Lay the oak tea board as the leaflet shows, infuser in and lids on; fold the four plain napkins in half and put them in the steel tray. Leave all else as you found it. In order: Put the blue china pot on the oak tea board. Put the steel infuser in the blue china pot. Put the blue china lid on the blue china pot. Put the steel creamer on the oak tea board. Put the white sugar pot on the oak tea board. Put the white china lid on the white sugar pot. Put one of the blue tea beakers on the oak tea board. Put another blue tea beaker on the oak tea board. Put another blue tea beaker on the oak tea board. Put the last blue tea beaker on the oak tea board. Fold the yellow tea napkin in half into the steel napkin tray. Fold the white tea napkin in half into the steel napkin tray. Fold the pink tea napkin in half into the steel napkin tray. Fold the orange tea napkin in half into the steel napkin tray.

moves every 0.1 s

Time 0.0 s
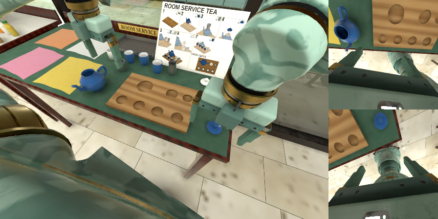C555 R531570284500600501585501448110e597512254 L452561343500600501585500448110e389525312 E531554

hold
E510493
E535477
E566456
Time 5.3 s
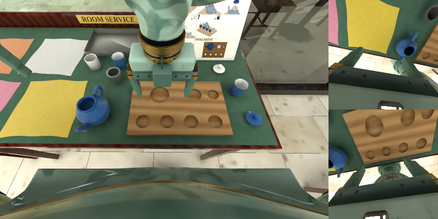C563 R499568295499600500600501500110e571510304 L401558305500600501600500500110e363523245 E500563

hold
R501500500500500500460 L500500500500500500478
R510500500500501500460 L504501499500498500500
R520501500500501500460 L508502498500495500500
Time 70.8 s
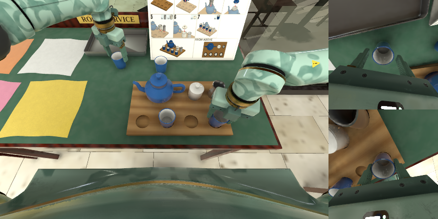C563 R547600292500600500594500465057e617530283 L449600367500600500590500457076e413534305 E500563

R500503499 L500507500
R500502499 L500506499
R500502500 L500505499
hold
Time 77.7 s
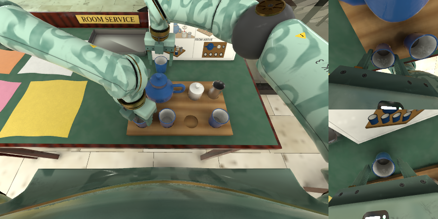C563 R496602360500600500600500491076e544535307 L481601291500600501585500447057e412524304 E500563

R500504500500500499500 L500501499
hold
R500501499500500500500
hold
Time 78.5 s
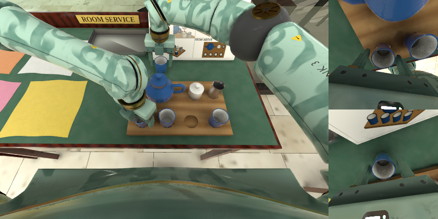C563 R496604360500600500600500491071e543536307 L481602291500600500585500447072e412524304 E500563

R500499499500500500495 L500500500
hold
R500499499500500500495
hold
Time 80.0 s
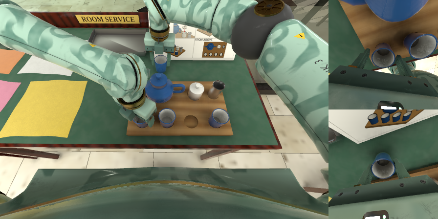C563 R496601359500600500600500491057e544535306 L481600291500600501585500447073e412523303 E500563

R501467500 L501477499
R502463498 L500474499
R507463493500501500500 L499470500
R512466488500503500500 L497469501
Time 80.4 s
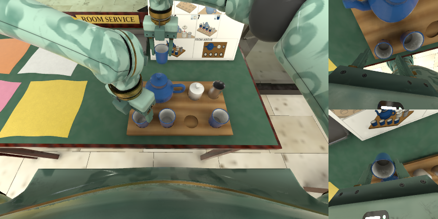C563 R498586358500600500599500490057e548526307 L480588291501600501585500447073e411515301 E500563

R519471481500505500500 L492472502500499500500
R525477475500507500500 L486477504499497500500e482490489
R529481471499508500500 L480482506499494500500
R530483469499508500500 L475487507500491501500
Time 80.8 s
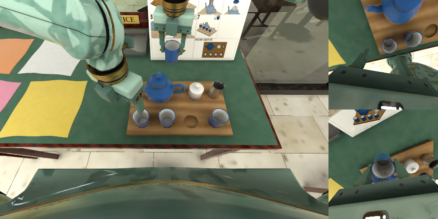C563 R508577348500600501598500480057e565517306 L473579294501600500588499452073e403509296 E500563

R530483468499508500500 L471492508500490501500
R528485467499508500500e542492489 L468495509500490500500
R524489464499509500500e535496490 L466496510500490500500
R518493462499509499500 L465496510500490501500
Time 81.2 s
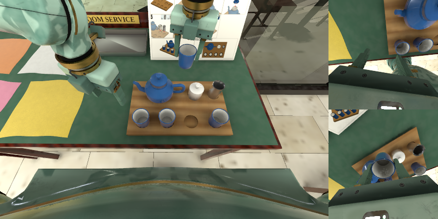C563 R519571333500600501595501468057e583513302 L460577298501600500594499466073e390510287 E500563

R513498458499508499500 L466495510500490501500
R508502456499508500500 L466496510500490501500
R505504455500509500500 L466497509500490501500
R505505454500509500500 L465497508500491501500
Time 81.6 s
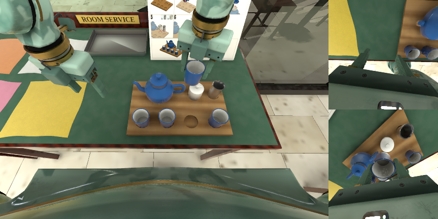C563 R523572315500600501590500457057e592513298 L445575303500600500598500480073e379512277 E500563

R504505453499509500500 L465498507500492500500
R504506454499509500500 L465499507500494500500
R503511460499508500500 L465500506500495501500
R503517467499507500500 L466499506500495501500
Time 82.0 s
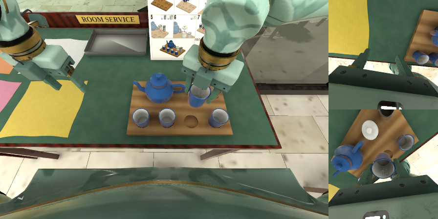C563 R524576297500600501584500446057e596515297 L430575306500600500599500489073e371517266 E500563

R502525476 L468499506500495501500
R501530485 L470500505500495501500
R500533492 L473500504500495501500
R500531497 L477500503500496500500
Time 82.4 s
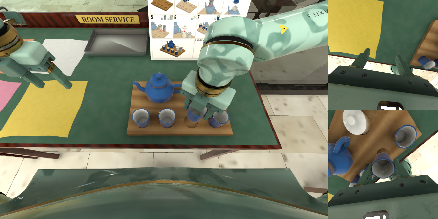C563 R524589292500600500583500444057e596523299 L418575308500600500600500496073e366521258 E500563

R500527499 L481500503500497500500
R500521500 L485500502500498501500
R500512500 L491500501
hold
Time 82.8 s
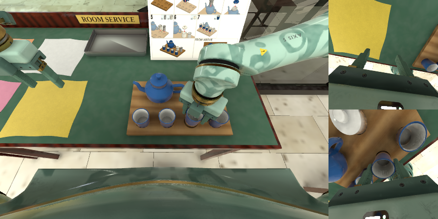C563 R524597292500600500583500444057e595528300 L412575309500600500600500499073e365523254 E500563

hold
hold
R500501499
R500504499
R500506499
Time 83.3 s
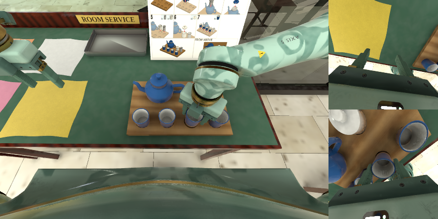C563 R524598292500600500583500444057e595529300 L412575309500600500600500499073e365523254 E500563

R500506500
R500506500
R500506500
R500505499
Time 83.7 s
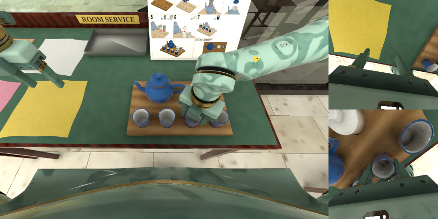C563 R524601292500600500583500444057e594531300 L412575309500600500600500499073e365523254 E500563

R500504499
hold
R500501500
hold
L500499500
R500501500500501500515
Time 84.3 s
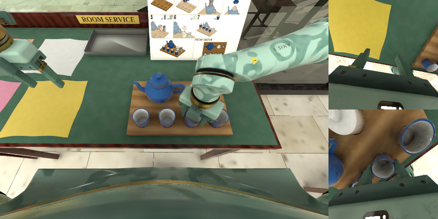C563 R524602292500600500583500444057e594531300 L412575309500600500600500499073e365523255 E500563

hold
hold
hold
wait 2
R500492499 L501499499500503500495
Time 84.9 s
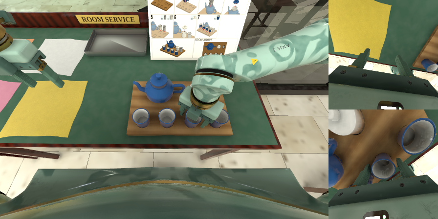C563 R524602292500600500582500443072e594532300 L412575309500600500600500499073e365523254 E500563

R500484499 L502498499500507500500
R500477500 L503497498500510500500
R500473500 L503497498500513500495
R499469500 L503496498500514499500
